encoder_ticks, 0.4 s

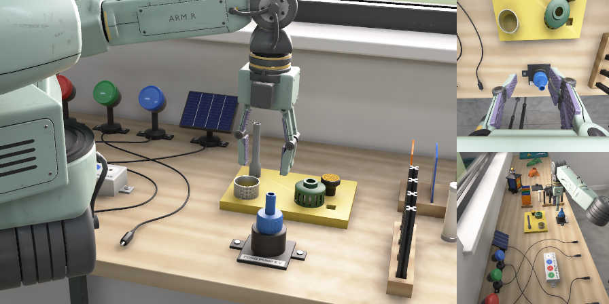R joints -74 108 74 109 -112 -98 106, 648 124 147, 0 1 -100, 58 -82 0, 59. Torso joints 572. Base. Camera 16 -612 576, 55 73 -40, 80 -60 2
1201,3271,2895,3289,779,930,3255,59,572,0,0,2048

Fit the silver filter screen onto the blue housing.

1188,3269,2973,3171,817,963,3037,59,573,0,0,2048
